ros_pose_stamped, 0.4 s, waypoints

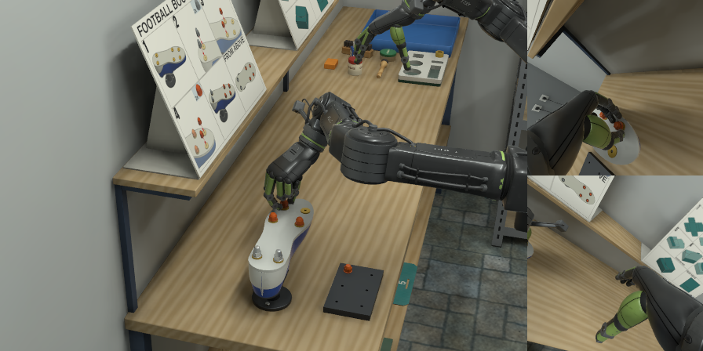R 469 -215 361, 0 0 -100, 100 0 0, 96, tips 15 -12 123, 21 106 124, 4 106 125, -13 107 122, -28 104 102. L 580 115 145, 1 0 -100, -60 -80 0, 19, tips 15 -30 125, 24 -64 126, 6 -64 125, -10 -40 66, -22 -39 59. Base. Camera 21 1531 1074, 34 -80 -49, -92 -39 0
right_pose: {position: {x: 0.4689, y: -0.2149, z: 0.3606}, orientation: {x: -0.707, y: -0.707, z: 0.000, w: 0.001}}
right_gripper: {position: 0.0960}
right_thumb: {thumb_x: 0.0149, thumb_y: -0.0120, thumb_z: 0.1231}
right_index: {index_x: 0.0211, index_y: 0.1056, index_z: 0.1242}
right_middle: {middle_x: 0.0039, middle_y: 0.1063, middle_z: 0.1253}
right_ring: {ring_x: -0.0125, ring_y: 0.1067, ring_z: 0.1216}
right_little: {little_x: -0.0281, little_y: 0.1044, little_z: 0.1022}
left_pose: {position: {x: 0.5800, y: 0.1145, z: 0.1445}, orientation: {x: -0.948, y: 0.319, z: -0.003, w: 0.002}}
left_gripper: {position: 0.0191}
left_thumb: {thumb_x: 0.0147, thumb_y: -0.0297, thumb_z: 0.1247}
left_index: {index_x: 0.0243, index_y: -0.0639, index_z: 0.1257}
left_middle: {middle_x: 0.0059, middle_y: -0.0636, middle_z: 0.1254}
left_ring: {ring_x: -0.0098, ring_y: -0.0402, ring_z: 0.0660}
left_little: {little_x: -0.0215, little_y: -0.0390, little_z: 0.0594}
base: {forward: 0.0000, left: 0.0000, turn_left: 0.000}

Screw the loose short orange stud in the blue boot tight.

right_pose: {position: {x: 0.4686, y: -0.2142, z: 0.3607}, orientation: {x: -0.707, y: -0.707, z: 0.000, w: 0.001}}
left_pose: {position: {x: 0.5783, y: 0.1151, z: 0.1432}, orientation: {x: -0.958, y: 0.287, z: 0.001, w: 0.002}}
left_gripper: {position: 0.0192}
left_thumb: {thumb_x: 0.0146, thumb_y: -0.0299, thumb_z: 0.1247}
left_index: {index_x: 0.0243, index_y: -0.0644, index_z: 0.1257}
left_middle: {middle_x: 0.0059, middle_y: -0.0643, middle_z: 0.1251}
left_ring: {ring_x: -0.0098, ring_y: -0.0401, ring_z: 0.0652}
left_little: {little_x: -0.0210, little_y: -0.0388, little_z: 0.0591}
base: {forward: -0.0001, left: 0.0000, turn_left: 0.000}
